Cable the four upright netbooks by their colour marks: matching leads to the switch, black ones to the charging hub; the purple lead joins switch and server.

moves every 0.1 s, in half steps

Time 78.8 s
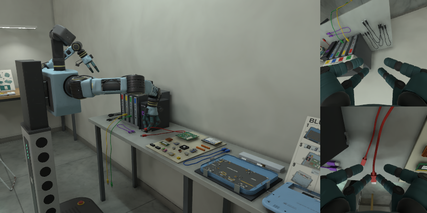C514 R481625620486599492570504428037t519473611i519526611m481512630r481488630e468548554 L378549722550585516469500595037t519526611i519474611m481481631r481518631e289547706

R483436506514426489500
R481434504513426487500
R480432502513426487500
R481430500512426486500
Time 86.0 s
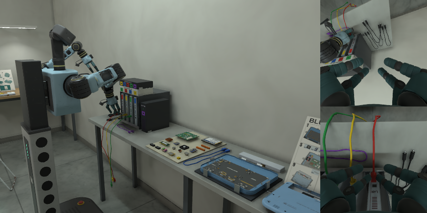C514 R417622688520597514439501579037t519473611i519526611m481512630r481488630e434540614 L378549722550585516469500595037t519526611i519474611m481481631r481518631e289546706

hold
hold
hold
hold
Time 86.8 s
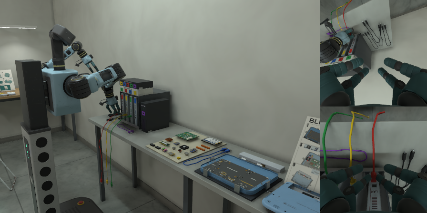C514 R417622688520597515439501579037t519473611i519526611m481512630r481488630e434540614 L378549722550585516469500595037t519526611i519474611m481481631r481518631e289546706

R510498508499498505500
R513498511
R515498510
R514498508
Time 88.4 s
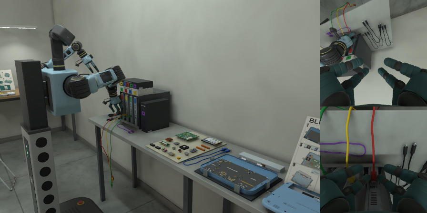C514 R422622692517598514438500578037t519473611i519526611m481517630r481483630e434544615 L378549722550585516469500595037t519526611i519474611m481481631r481518631e289546706

Rm500504500r500496500
Rm500497501r500503501
Rm500495501r500505501
Rm500495501r500505501
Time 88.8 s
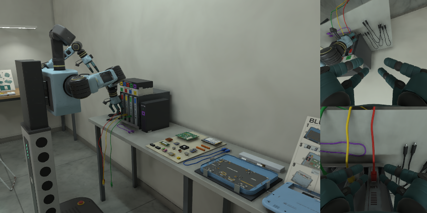C514 R422622692517598514438500578037t519473611i519526611m481520630r481480630e434544615 L378549722550585516469500595037t519526611i519474611m481481631r481518631e289546706

Rm500497501
hold
hold
hold
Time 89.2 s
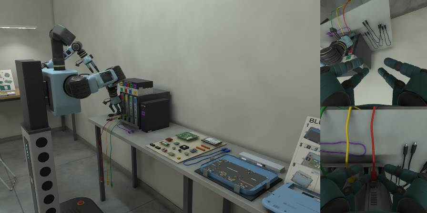C514 R422622692517598514438500578037t519473611i519526611m481517631r481483631e434544615 L378549722550585516469500595037t519526611i519474611m481481631r481518631e289546706

hold
R493500492
R485502486
R480504482
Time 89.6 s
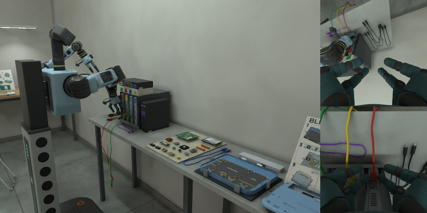C514 R421622692517598514438500578037t519473611i519526611m481517631r481483631e434543615 L378549722550585516469500595037t519526611i519474611m481481631r481518631e289546706

R479506480
hold
R492502491
hold
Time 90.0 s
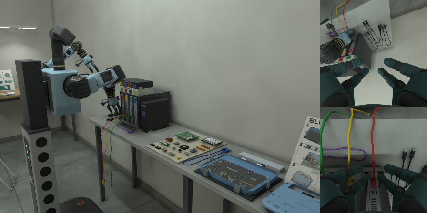C514 R418623690517597514438500578037t519473611i519526611m481517631r481483631e435543614 L378549722550585516469500595037t519526611i519474611m481481631r481518631e289546706

hold
hold
hold
Rm500493500r500508500
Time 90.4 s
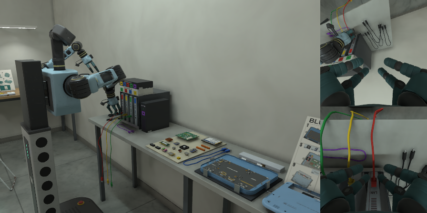C514 R418623689517598514438500578037t519473611i519526611m481517631r481483631e435543614 L378549722550585516469500595037t519526611i519474611m481481631r481518631e289546706

Rm500480491r500520491
Rm500480491r500520491
Rm500480490r500519490
Rm500481489r500519489
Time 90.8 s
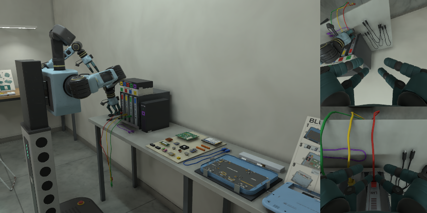C514 R418623689517598514438500578037t519473611i519526611m481509629r481491629e435543614 L378549722550585516469500595037t519526611i519474611m481481631r481518631e289546706

hold
hold
hold
hold
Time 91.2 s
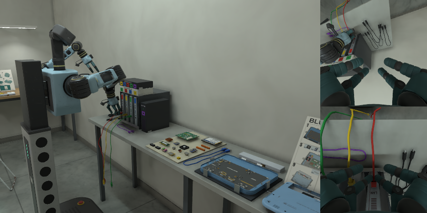C514 R418623689517598514438500578037t519473611i519526611m481509629r481491629e435543614 L378549722550585516469500595037t519526611i519474611m481481631r481518631e289546706

hold
hold
R498496497
hold
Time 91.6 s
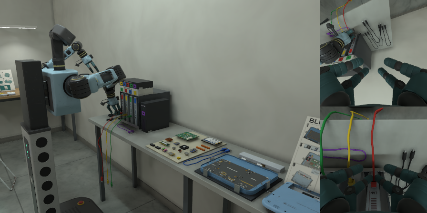C514 R418623689517598514438500578037t519473611i519526611m481509629r481491629e435543614 L378549722550585516469500595037t519526611i519474611m481481631r481518631e289546706

hold
hold
hold
R505498501
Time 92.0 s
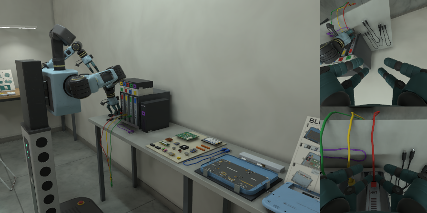C514 R418623689517598514438500578037t519473611i519526611m481509629r481491629e435543614 L378549722550585516469500595037t519526611i519474611m481481631r481518631e289546706

R510500505
R514500508
R519502512
R523502514
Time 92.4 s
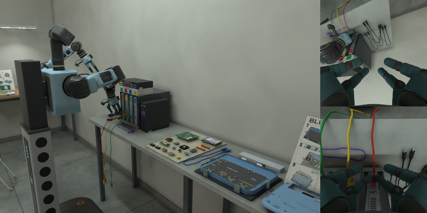C514 R418623690517598514438500578037t519473611i519526611m481509629r481492629e435544615 L377548721550585516469500595037t519526611i519474611m481481631r481518631e289546706

R525502515
R524502513
R522502513
R523502514
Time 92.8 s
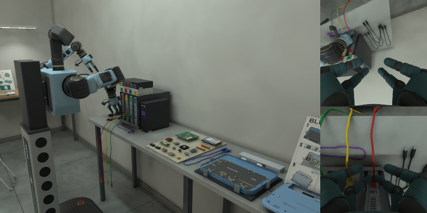C514 R419623691517598513438500578037t519473611i519526611m481509629r481491628e434545615 L377548721550585517469500595037t519526611i519474611m481481631r481518631e289546706

R521500511
R512498504
R503494498
R501494497
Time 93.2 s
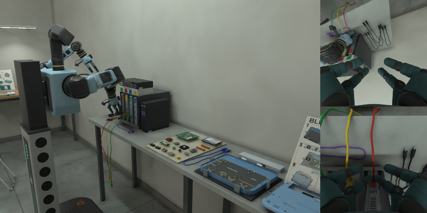C514 R419623691517598514438500578037t519473611i519526611m481508628r481491628e434545615 L378548721550585516469500595037t519526611i519474611m481481631r481518631e289546706

hold
hold
hold
hold
